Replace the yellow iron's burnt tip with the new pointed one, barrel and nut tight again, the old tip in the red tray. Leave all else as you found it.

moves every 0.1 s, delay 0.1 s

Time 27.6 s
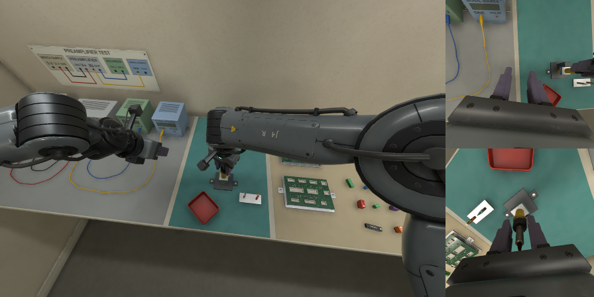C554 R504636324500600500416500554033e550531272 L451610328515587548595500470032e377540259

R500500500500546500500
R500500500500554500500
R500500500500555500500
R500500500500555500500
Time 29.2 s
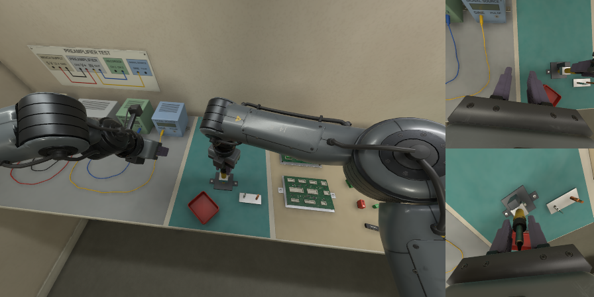C554 R504636324500600500588500453033e559545278 L451610328515587548595500470032e377540259

R500500500500555500500e500500500
R500500500500555500500e500500500
R500500500500555500500e500500500
R500500500500555500500e500500500
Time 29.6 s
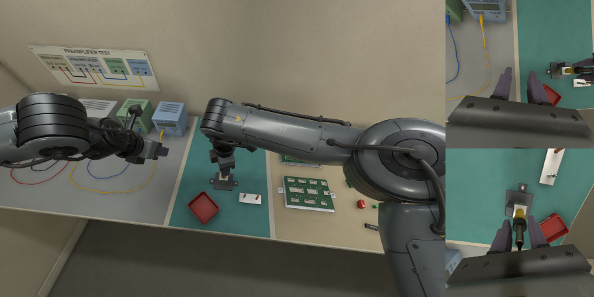C554 R504636324500600500524500403033e559546279 L451610328515587548595500470032e377540259

R500500500500555500500e500501500
R500500500500555500500e500501500
R500500500500554500500e500498499
R500500500500555500500e501501500
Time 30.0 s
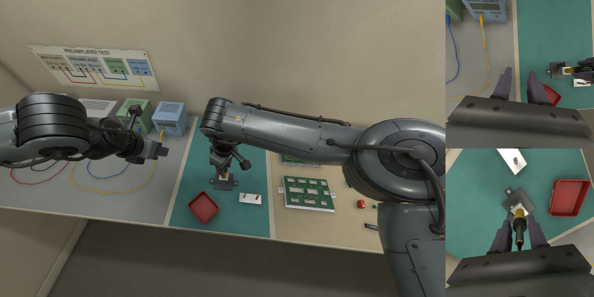C554 R504636324500600500436500423033e559546279 L451610328515587548595500470032e377540259

R500500500500555501500e502503501
R500500500500555501500e502503501
R500500500500551500500
R500500500500532500500
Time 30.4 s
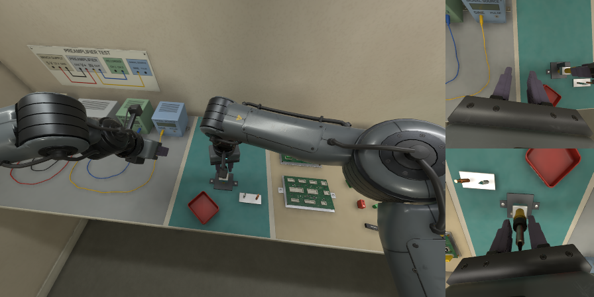C554 R504636324500600500400500495033e559546279 L451610328515587548595500470032e377540259

hold
R500500500
R500500499500500500467
hold
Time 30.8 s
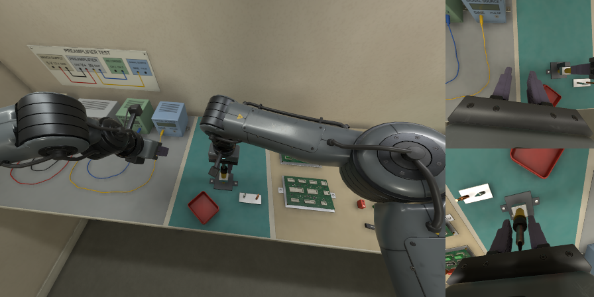C554 R504636324500600500401500514033e560548279 L451610328515587548595500470032e377540259

R500500500
hold
hold
hold
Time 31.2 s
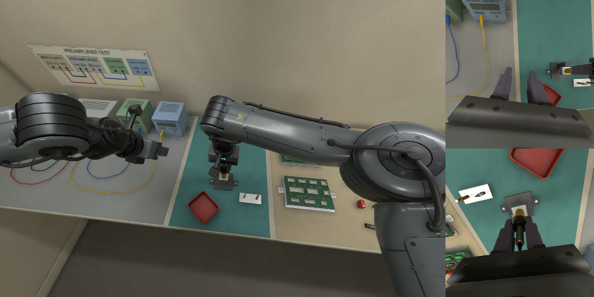C554 R504636324500600500401500514024e560548279 L451610328515587548595500470032e377540259

R500500500500496500500
R500500500500477500500
R500500500500456500500e495488497
R500500500500447500500
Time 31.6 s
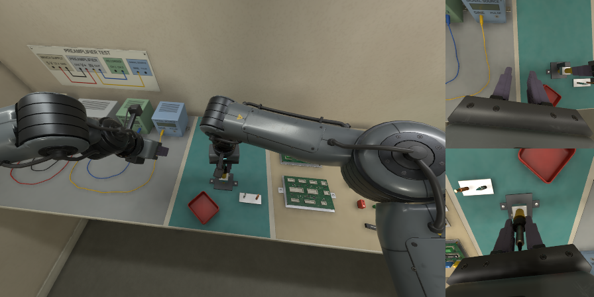C554 R504636324500600500400500499024e560548279 L451610328515587548595500470032e377540259

R500500500500445500500
R500500500500445500500e492485495
R500500500500445500500
R500500500500445500500
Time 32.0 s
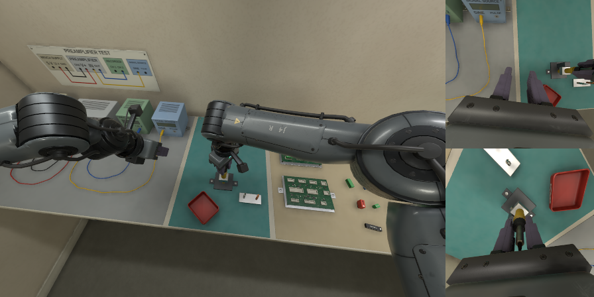C554 R504636324500600500441500420024e557541277 L451610328515587548595500470032e377540259

R499500500500445500500e490485493
R499500500500446500500
R499500500500445500500e494492496
R500500500500445500500e499498499
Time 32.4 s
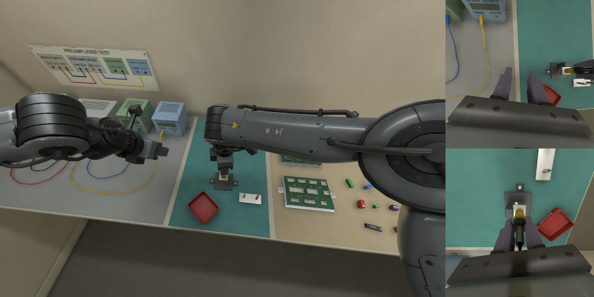C554 R504636324500600500520500402024e554535274 L451610328515587548595500470032e377540259

R500500500500445500500e500500500
R500500499501445500500e501501501
R499500499501445500500e500500500
R500500499500445500500e499499499
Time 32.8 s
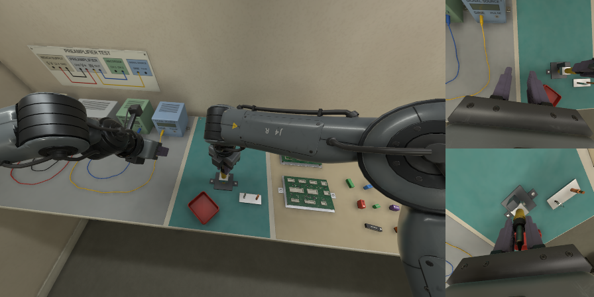C554 R504636324500600500586500449024e554534274 L451610328515587548595500470032e377540259

R500500499500445500500e500499500
R500500499500445500500e500499500
R500500499500445500500e501501501
R500500499500446500500e500500500
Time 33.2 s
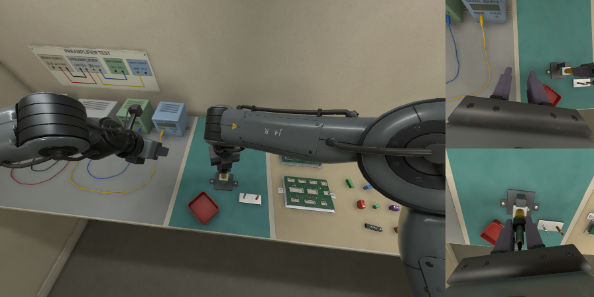C554 R504636324500600500595500530024e553534274 L451610328515587548595500470032e377540259

R500500499500446500500e499498499
R500500499500445500500e500500500
R500500499500445500500e501502501
R501500499500445500500e501500500
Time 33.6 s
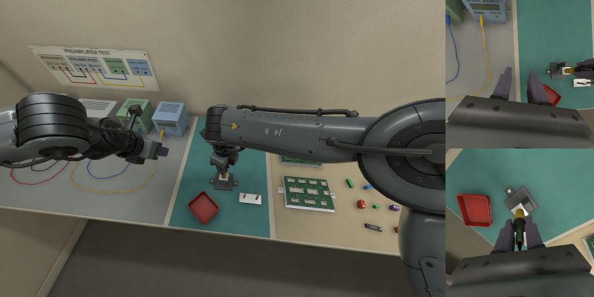C554 R503636324500600500542500591024e553534274 L451610328515587548595500470032e377540259

R501500499500445500500e499498499
R501500500500445500500e499500500
R501500500500445500500e500500500
R500500500501445500500
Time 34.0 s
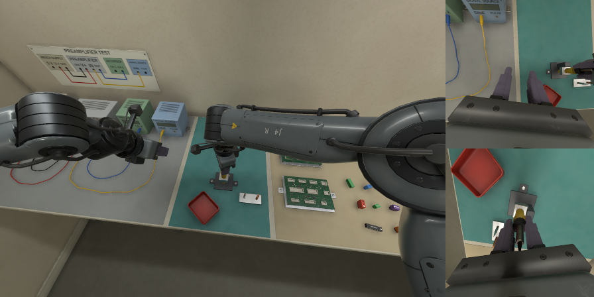C554 R503636324500600500471500596024e553534274 L451610328515587548595500470032e377540259

R500500500501449500510
R500500500501468500509
R500500500500489500500
hold
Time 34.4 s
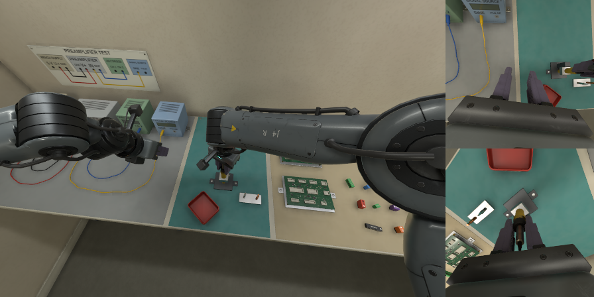C554 R503636324500600500416500554025e551531272 L451610328515587548595500470032e377540259

hold
hold
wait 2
R500500500500523500500
R500500500500546500500
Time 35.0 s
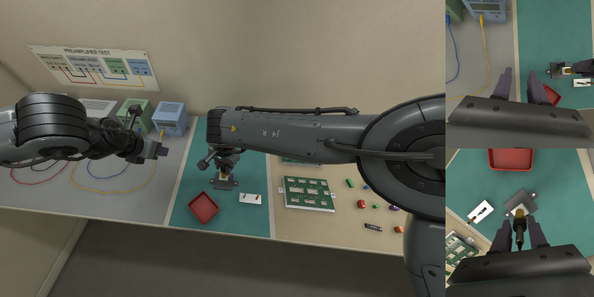C554 R503636324500600500416500554033e551531272 L451610328515587548595500470032e377540259

R501500500500554500500
R501500500500555500500
R500501500500555500500
R500501500500555500500
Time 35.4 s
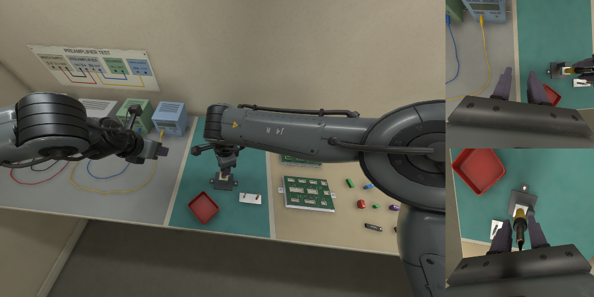C554 R504636324500600500477500597033e555536275 L451610328515587548595500470032e377540259

R500500500500555500500
R500500500500554500500
R500500500500554500500
R500500500500555500500e502511504
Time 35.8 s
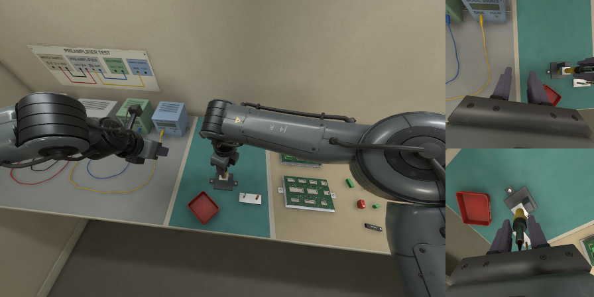C554 R504636324500600500557500582033e558543278 L451610328515587548595500470032e377540259

R500500500500555500500e499502501
R500500500500554500500e498499500
R500500500500554500500e499500500
R499500500500555500500e499500500
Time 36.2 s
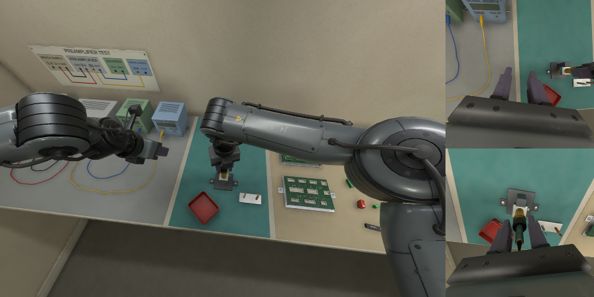C554 R504636324500600500599500514033e559545278 L451610328515587548595500470032e377540259

R500500500500555500500e499500500
R500500500500555500500e500500500
R500500500500555500500e500500500
R500500500500555500500e499500500
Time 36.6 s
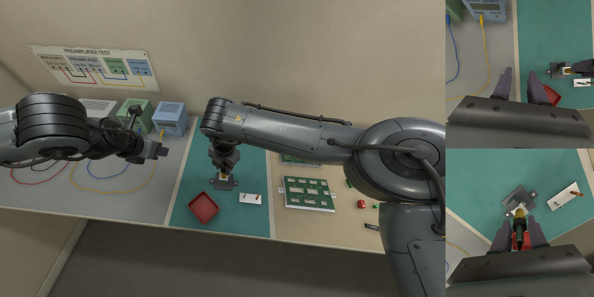C554 R504636324500600500583500444033e559545278 L451610328515587548595500470032e377540259

R500500500500555500500e500501500
R500500500500555500500e502499499
R500500500500555500500e499500500
R500500500500555500500e499500500
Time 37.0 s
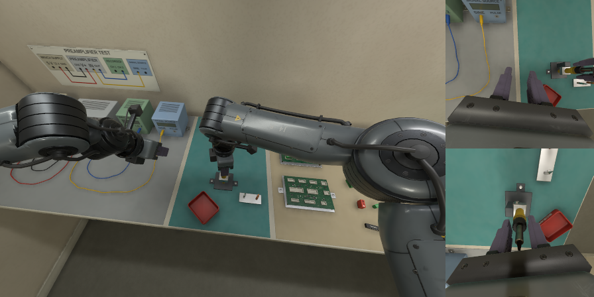C554 R503636324500600500514500401033e559545278 L451610328515587548595500470032e377540259

R500500500500555501500e501502501
R501500500500554501500e502499500
R501500500500555500500e500497499
R500500500500555500500e499500500
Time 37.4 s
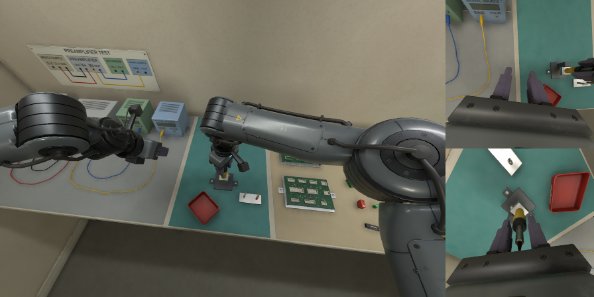C554 R504636324500600500436500423033e559545278 L451610328515587548595500470032e377540259

R499500500500555500500
R500500500500551500500
R500500500500531500500
R500500500500511500500
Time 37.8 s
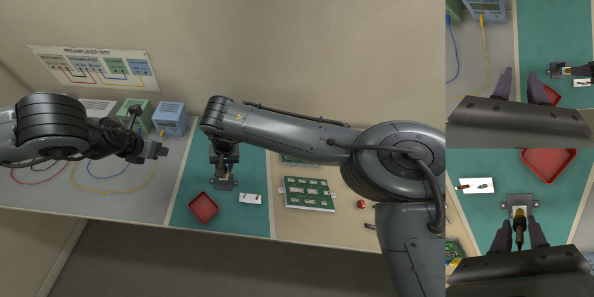C554 R504636324500600500400500504033e560548279 L451610328515587548595500470032e377540259

hold
R500500500500500500467
hold
hold
hold
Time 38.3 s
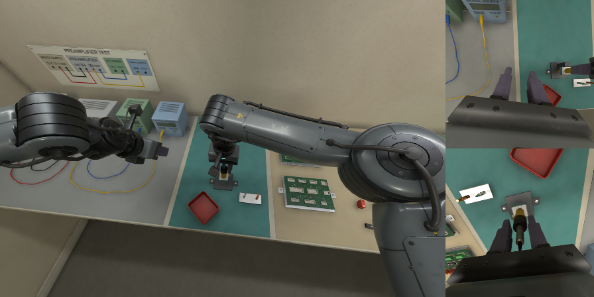C554 R504636324500600500401500514033e560549280 L451610328515587548595500470032e377540259

hold
hold
R500500500500496500500
R500500500500477500500e499492498
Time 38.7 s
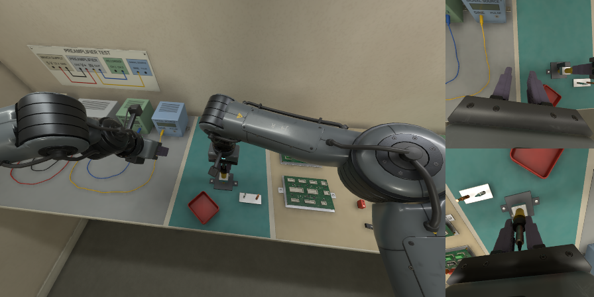C554 R504636324500600500401500514024e560549279 L451610328515587548595500470032e377540259

R500500500500456500500
R500500500500448500500
R500500500500446500500e495486495
R500500500500446500500
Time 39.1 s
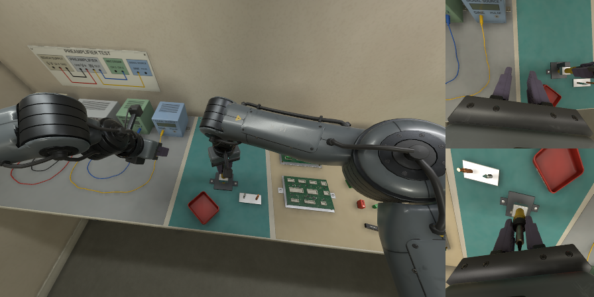C554 R504636324500600500408500461024e559545278 L451610328515587548595500470032e377540259

R500500500500446500500
R500500500500446500500e493485494
R500500500500446500500
R500500500500446500500
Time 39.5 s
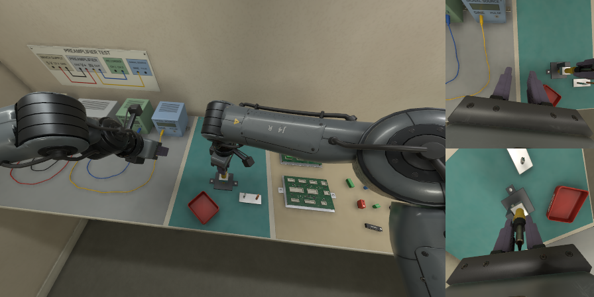C554 R504635324500600500467500406024e556539276 L451610328515587548595500470032e377540259

R500500500500446499500
R500500500500446499500e494493497
R500500500500446500500e498497499
R500500500500446500500e500500500
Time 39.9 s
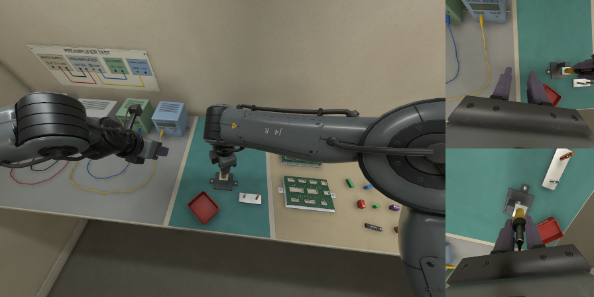C554 R504636324500600500547500411024e553534274 L451610328515587548595500470032e377540259

R500500500500446500500e501502501
R500500500500446500500e501501501
R500500500500446500500e499499499
R500500500500445500500e499499499
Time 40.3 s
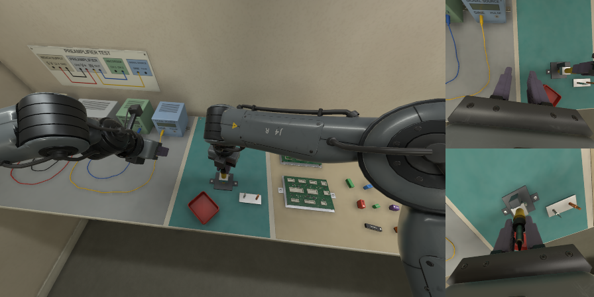C554 R504636324500600500596500474024e554534274 L451610328515587548595500470032e377540259

R500500499500449500500e500500500
R500500500500469500500
R500500500500489500500
hold
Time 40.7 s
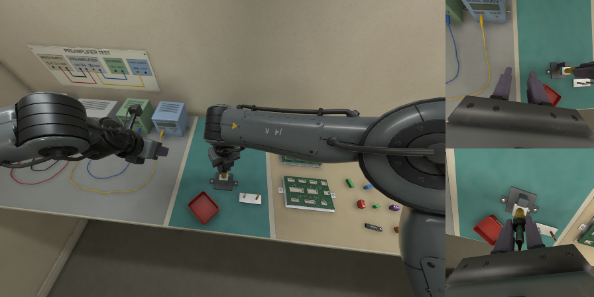C554 R504635324500600500593500538024e553534274 L451610328515587548595500470032e377540259

hold
R500500500500501500510
hold
R500500500500500500500
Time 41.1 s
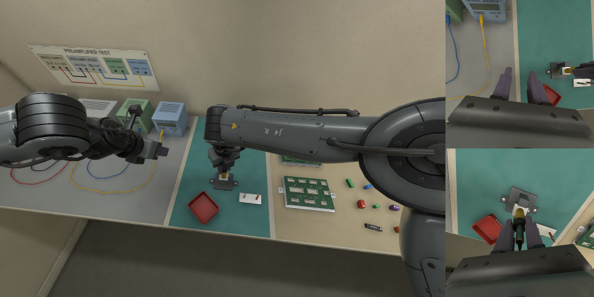C554 R504635324500600500591500541024e553534274 L451610328515587548595500470032e377540259

hold
R500500500501500500500
R500497501507500503500
R500494502514500506500
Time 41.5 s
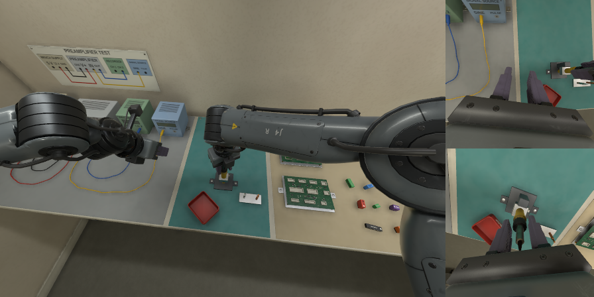C554 R503635324499600502591500542034e553534273 L451610328515587548595500470032e377540259

R500493502517500508500
R499492502518500508500
R498492501518500508500
R498491501517500508500
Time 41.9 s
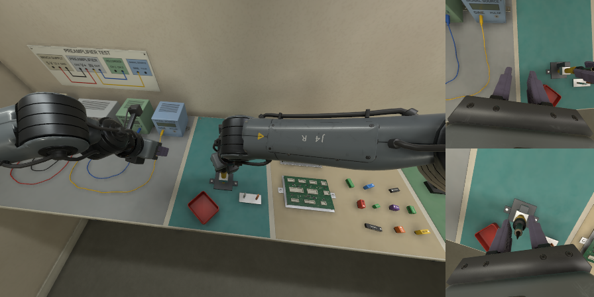C554 R503633325489596524591500541034e566529272 L451610328515587548595500470032e377540259

R499491502517500508500
R500492502516500507500
R500495501510500505500
hold
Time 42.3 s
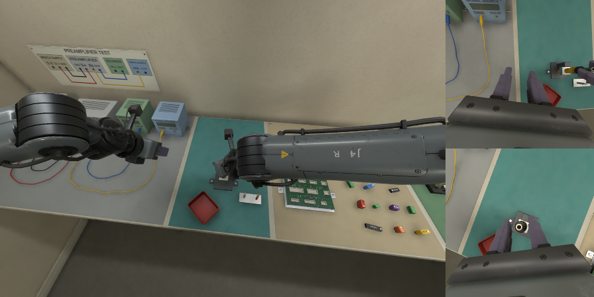C554 R503629325479585548591500541034e575527269 L451610328515587548595500470032e377540259

hold
R500500500500500500466
hold
hold
hold
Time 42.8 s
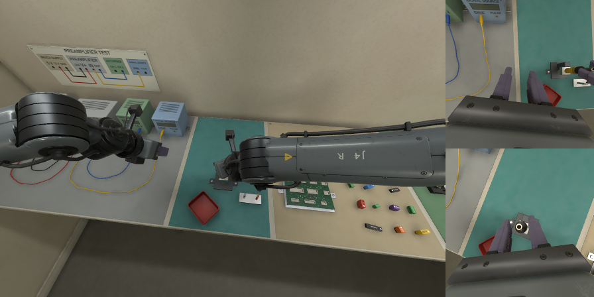C554 R503628325477583550591500541034e577527269 L451610328515587548595500470032e377540259

hold
hold
hold
hold
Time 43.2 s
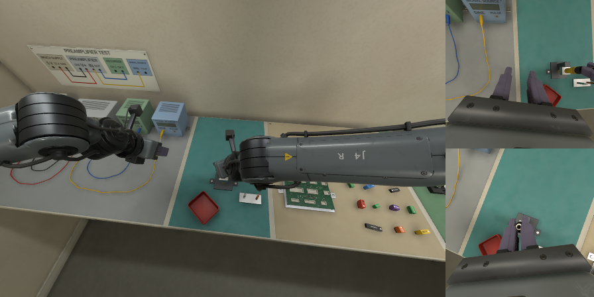C554 R503628325477583550591500541011e577527269 L451610328515587548595500470032e377540259

hold
R500496500
R500492500
R500493500
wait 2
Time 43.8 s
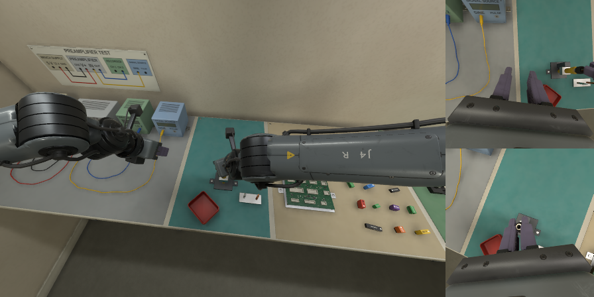C554 R503626325477583550591500541011e577526268 L451610328515587548595500470032e377540259

hold
R500487500
R500473500 L502500500
R500464500 L516500500501502500500
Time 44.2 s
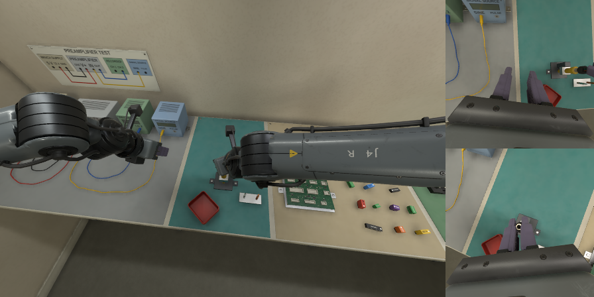C554 R503624325477583550591500541011e578525268 L451610328515587548595500470032e377540259

R501462500 L532499499501504500500
R504461500e505480483 L545498498501505499500
R510464500500501499500 L551498498501505499500
R526476500499504499500 L552499497501505500500e539485523
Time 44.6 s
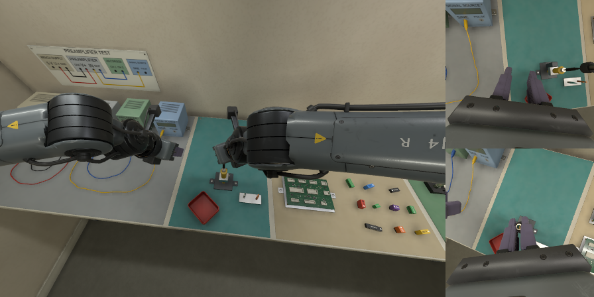C554 R504605325477583550591500541011e580517261 L466610327518586548593500464032e385537266

R543489501499507500500 L553498497501506500500e541486521
R553497501499509500500 L553498498501506499500e541490519
R555500500499509500500 L552499498501506499500e541493518
R554500500499508500500 L548504497501505499500e539497516
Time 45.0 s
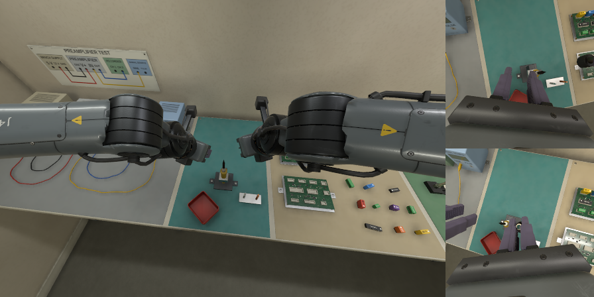C554 R523601326483584551595500531011e592514254 L490609326523585547590500457032e403531275

R554500501499508499500 L541509498501505500500
R554501500499509499500e533512484 L525517499
R553499500499509500500e535516484 L510520500
R547500500499508500500 L501514499
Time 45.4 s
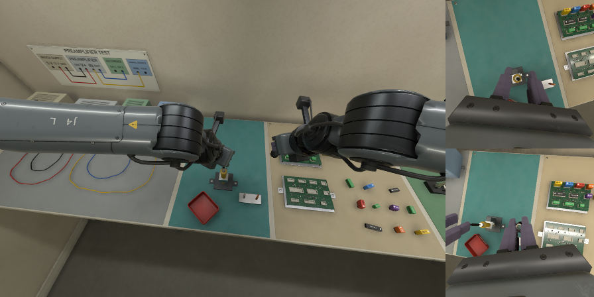C554 R547601326490585552598500519011e607517246 L504614326525585547588501452032e417531282

R539500500499506499500e522512488
R522500501500504499500e513509494
R507500501
hold
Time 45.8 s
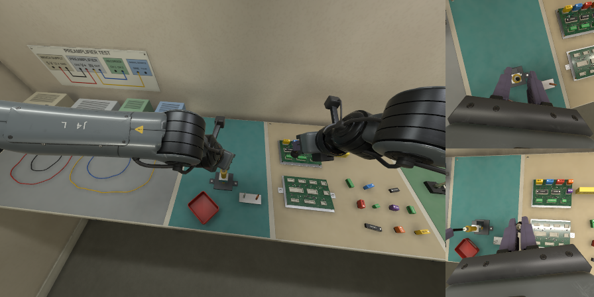C554 R561601326494585552599500511011e617523241 L504617326525585547588501452032e418533283

hold
hold
L500511500
L500522500
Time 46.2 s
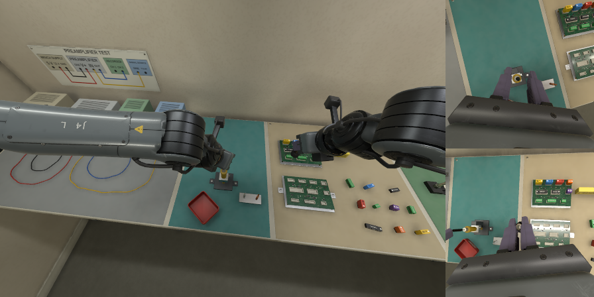C554 R561601326495585552599500511011e617523241 L504617326525585547588501452032e418533283

L500526499500501499500
L501523499
R500500500 L500514500500500500500
L500505500
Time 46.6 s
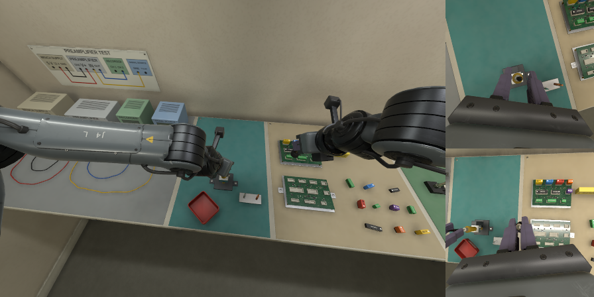C554 R561601326495585552599500511011e617523241 L504628325526585547587500451032e418539286

hold
L500500500500500500468
hold
hold
hold
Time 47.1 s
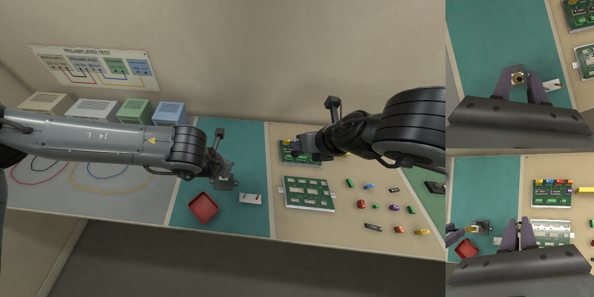C554 R561601326495585552599500511011e617523241 L504628325526585547587500451032e419540286

hold
hold
hold
hold
L500490500
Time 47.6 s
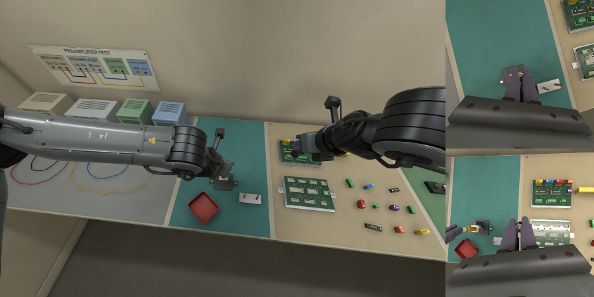C554 R561601326495585552599500511011e617523241 L504628325526585547587500451008e419540286

L500479500
L499474500e497483492
L499474499
L495481493
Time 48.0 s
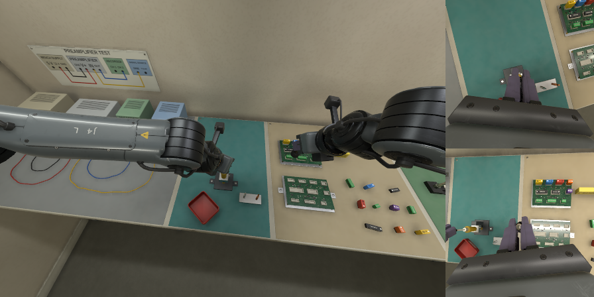C554 R561601326495585552599500511011e617523241 L504621325526585547587500451008e418536284

L489492485
L483507475500499500500
L479518469
L477524466500499500500
